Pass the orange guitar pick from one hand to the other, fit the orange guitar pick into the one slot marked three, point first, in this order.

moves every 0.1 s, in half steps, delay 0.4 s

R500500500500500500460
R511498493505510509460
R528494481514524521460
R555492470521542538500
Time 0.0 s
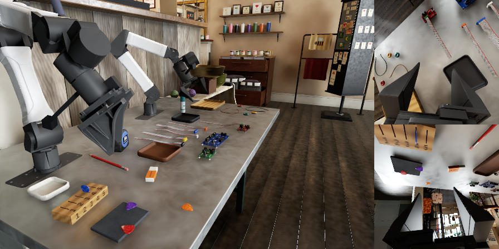C518 R464552369557582507488500599075 L516555520551580468414543471075

R585488458527560550500
R606498455526574557500
R611516458525586564500
R607542466522594569500
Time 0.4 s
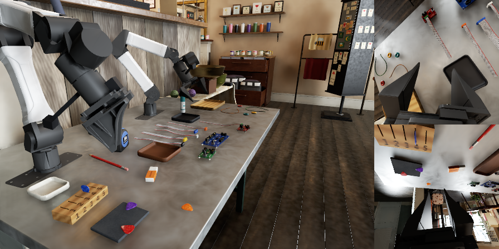C518 R465552369554584508491497600033 L516555520551580468414543471075

R603568475516598572500
R594588486509596572500
R581602496503590567500
R556610504498576557500
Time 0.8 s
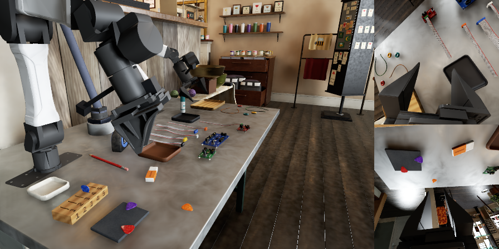C518 R481550361539592506516487598033 L516555520551580468414543471075

R529612508496558543500
R508600506
R496578502495526519500
R497554497
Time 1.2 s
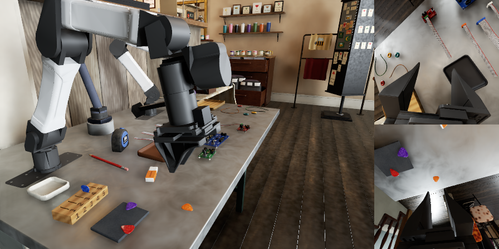C518 R498561358516599501552491585033 L516555520551580468414543471075

hold
hold
hold
R500522497
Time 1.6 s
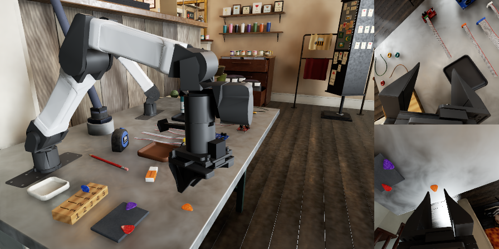C518 R501572359502600499568499574033 L516555520551580468414543471075

R501522493503500503500
R502526488507498501500
R501532486510496500500
R503538484512496502500
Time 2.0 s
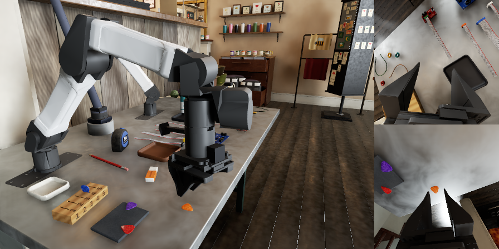C518 R501574359502600498569501572033 L516555520551580468414543471075

R505538481512496502500
R508532481
R510524485
R508516491
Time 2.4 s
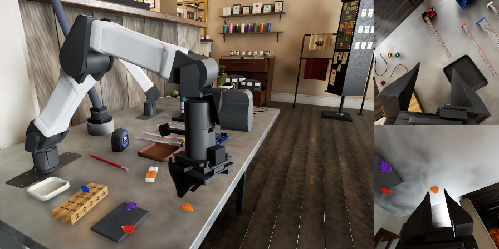C518 R500575358501600499569500572033 L516555520551580468414543471075

R505512494
R505512494504498498500
hold
hold
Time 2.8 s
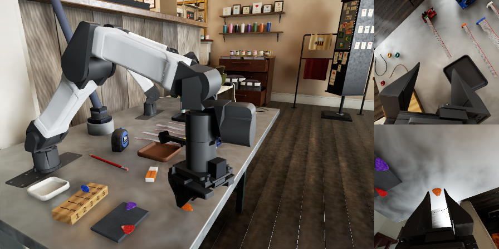C518 R500579356500600502569498572033 L516555520551580468414543471075

R505512497501500498500
R504514498498500499500
R504516498
R504520498
R500530500502502501500
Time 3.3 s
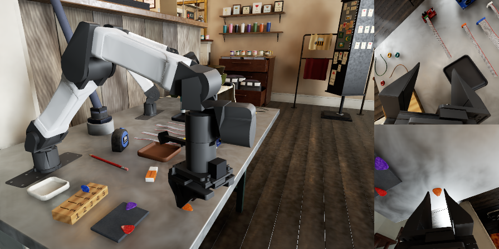C518 R500579355500600503568498573033 L516555520551580468414543471075

R494540501503502505500
R492544504504502508500
R492548504
R491546505
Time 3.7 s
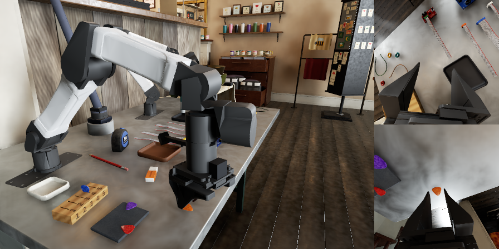C518 R501579355502600502568498573033 L516555520551580468414543471075

R491542505504500508500
hold
hold
R487548503505500509497
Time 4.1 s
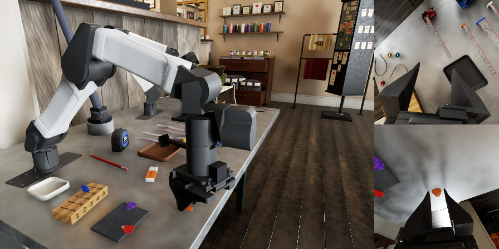C518 R501580355501600502568498573033 L516555520551580468414543471075

R486552502506500512500
R484554500
R485554503506500512497
R485554503
R483554502504500514497
hold
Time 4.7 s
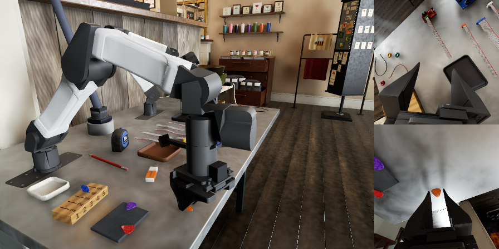C518 R501580355501600502568497573030 L516555520551580468414543471075

R482554501504500514497
hold
hold
R488528498502500507500 L510498472508516496460
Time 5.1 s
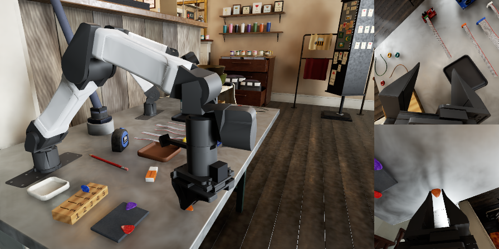C518 R501580355502600503569496573024 L516555520551580468414543471075

R495506496500500500500 L518494443516534493460
R499494494498500499500 L520494405524556489460
R501488493498500496500 L525488376529572483480
R502480494497500495500 L522478361531578474500
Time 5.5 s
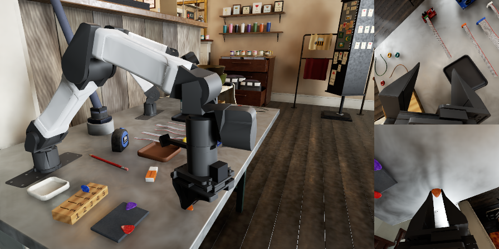C518 R501581356502600504569496572021 L516555520551580467414543471075

R502474494 L513478354531578471500
R497482495498500499500 L498484349529576470500
R491486498501500506500 L487492348527574470500
R493466499 L477498347524570470500
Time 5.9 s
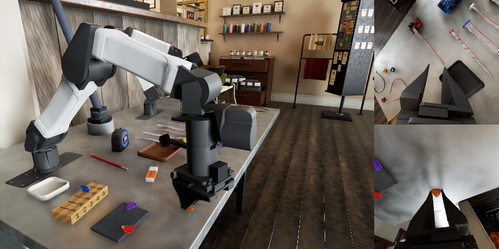C518 R501580356502600503568496573021 L516556508542582462410543494033

R498442506500498500500 L468500351521566471500
R509428530498482499500 L466500364518560471500
R517426565498464499500 L465496381514552473500
R522434603498446499500 L472494408509540476500
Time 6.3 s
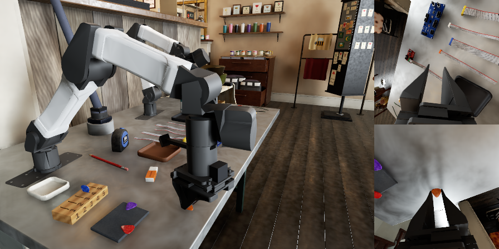C518 R501580356502600504569496573021 L513555487535583457419550531033

R529442636498432499500 L480492432506528479500
R531452653498424499500 L494494457504518485500
R526460652500422497500
R512470641500424500500 L511492483
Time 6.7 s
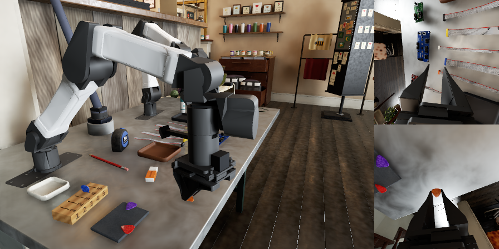C518 R502574358502600504565496576021 L506556469529584454436552556033

R499478635502424501500
R493476636500424500500
R492470637500424497500
R491470642501424496500
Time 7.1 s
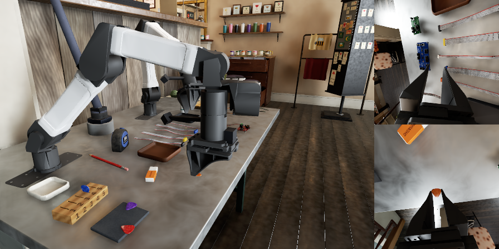C518 R506572379498600505538496592021 L503556463528584454443553563033

R491470645499422494500
R491474645500422490500
R492480640500422487500
R492492635501424486500
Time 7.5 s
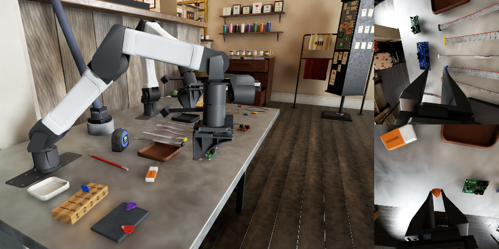C518 R507571398496600505507495600021 L503557463529584454444553563033

R489506625501430486500
R494524593502444488500
R498540560
R504542527501476493497
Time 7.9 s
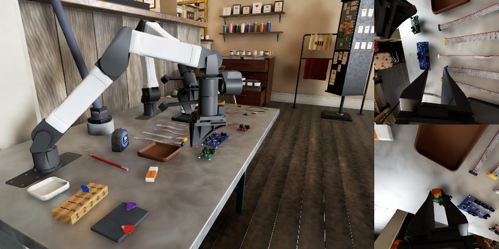C518 R505571418495600504474495596021 L503557463529584454444553563033

R509538505501488493496
R514532496
R512524494501496493497
R512516494
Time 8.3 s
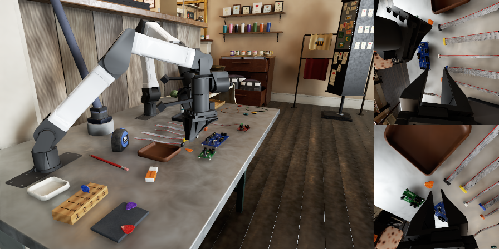C518 R502575432496600504450494586020 L503557463529584454444553563033

R511510496499498494497
R509504495
R508502493498500496497
hold
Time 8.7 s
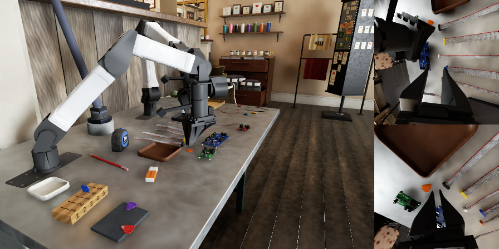C518 R502579433497600504447495585014 L503557463529584454444553563033

R505500494498500496497
hold
hold
R500500500500500500500 L500500500500500500500
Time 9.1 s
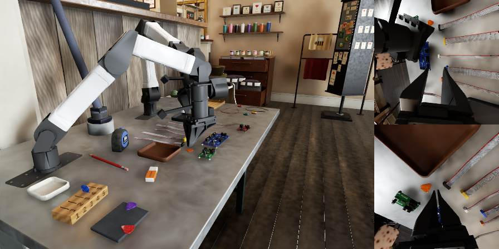C518 R503580433498600505447495585006 L503557463529584454444553563033

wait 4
R503472490498492496537
R506452479498482493500
R506454474496464492500
R504460470496446489500
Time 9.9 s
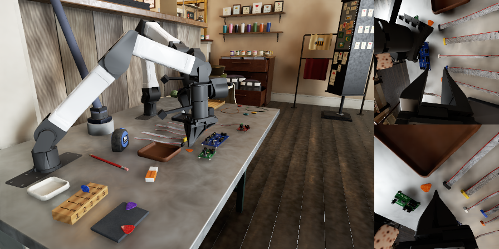C518 R503580433498600505447495585000 L503557464529584454444553563033

R505464468496436486500
R504472467496432486500
R502484468494436488500
R507490475496442489500
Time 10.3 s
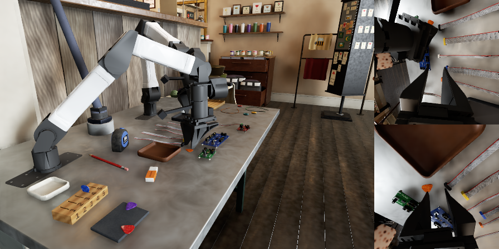C518 R503579432497600504442495582037 L503557464529584454444553563033

R512490482496454489500
R516486487497464487500
hold
hold
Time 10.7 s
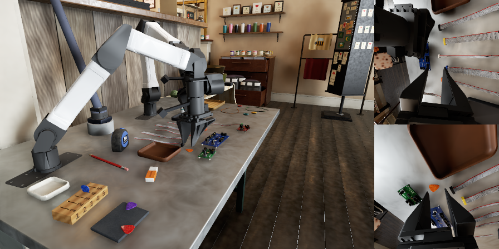C518 R502577428499600503424498565037 L503557464529584454444553563033

hold
hold
R504498498505496504500
R498510499510496513500
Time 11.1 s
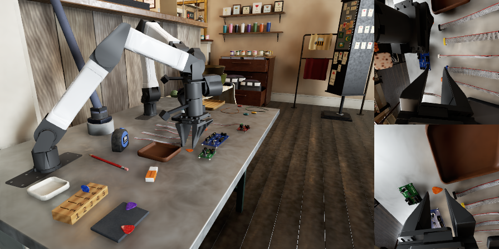C518 R502578427500600502415499553037 L503557464529584454444553563033

R497514500513496518500
R497516503516494521500
R499520502515494520500
R492520501513494518500
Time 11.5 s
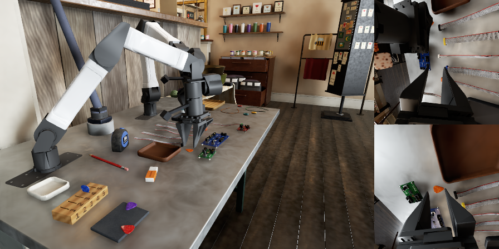C518 R503577426501600502414500551037 L503557464529584454444553563033

R490516502
hold
hold
hold
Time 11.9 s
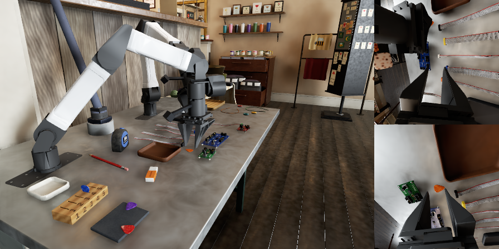C518 R504578426496600507413493550037 L503557464529584454444553563033

R497514503503498505500
R496520505505498507500
R497524507507496508500
R495526506
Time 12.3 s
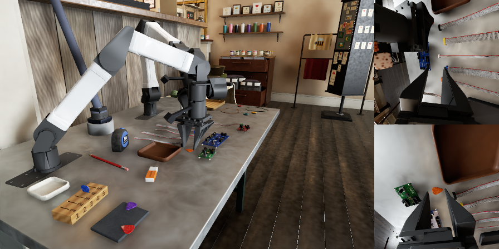C518 R502579427492599509413488548037 L503557464529584454444553563033

R495528506
R495528503504498508500
R493530502502498510500
R492534501
hold
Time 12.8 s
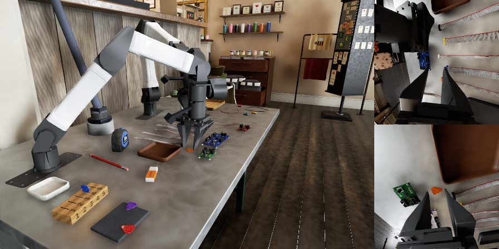C518 R502579427491599511413487547037 L503557464529584454444553563033

hold
R488540498498500512497
R485550496496500515500
R485552496
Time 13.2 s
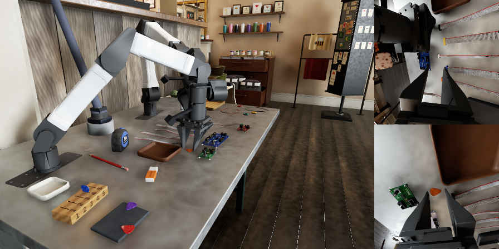C518 R502580428489599512413485546037 L503557464529584454444553563033

R484552495496500515497
hold
R483550496496502515497
hold
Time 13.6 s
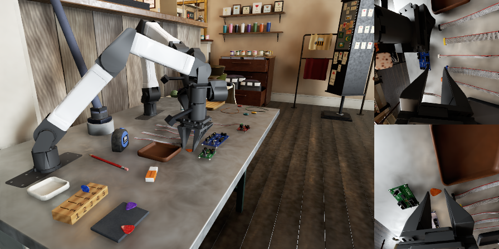C518 R502580428490599511413485546034 L503557464529584454444553563033

R481550498497502516497
hold
R481550498497502516497
hold
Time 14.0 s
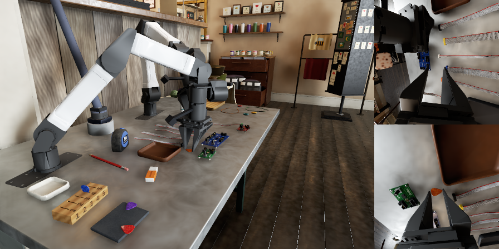C518 R502581427490599511412486546028 L503557464529584454444553563033

R478550498499502517497
hold
hold
hold
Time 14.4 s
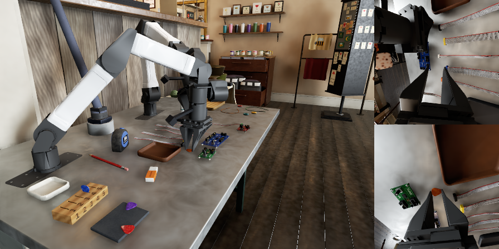C518 R503581427490599510412486546022 L503557464529584454444553563033

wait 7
R490524500499500507517
R498502499500500500500
R500496500
R509496495499500494500
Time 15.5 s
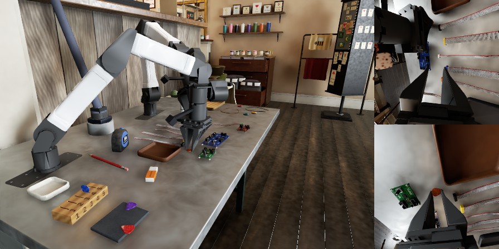C518 R503581427490599510412486546020 L503557464529584454444553563033

R507488498498502490500
R503482500496504486500
R502478504495504483500
R501476506
R501476506494504485500
R505476509497504485500
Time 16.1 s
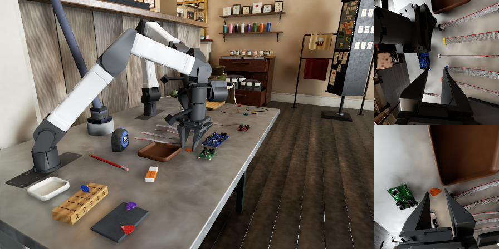C518 R502580428489599511413485546036 L503557464529584454444553563033

hold
hold
R504484501
hold
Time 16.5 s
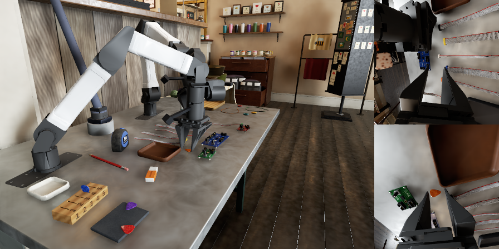C518 R501580428491599509413488547037 L503557464529584454444553563033

R504486501
R510496498498498496500
R515506494496494499500
R518510491496492499500
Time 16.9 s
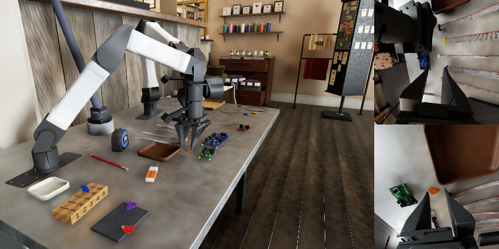C518 R501579429494599509413490548037 L503557464529584454444553563033

R518514491496490499500
R516518493
R508524493495492503500
R502526494
R501526496495496506500
